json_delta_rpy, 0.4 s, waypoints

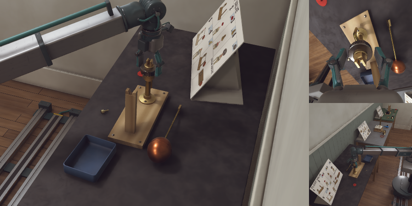R 730 546 154, 0 0 -100, 93 -38 0, 69. Camera 1102 -753 1092, -20 75 -63, 95 30 5

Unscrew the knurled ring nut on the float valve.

{"arm": {"position": {"x": -0.5, "y": 0.3, "z": -1.0}, "rotation": {"roll": 0.0, "pitch": 0.0, "yaw": -65.7}}}
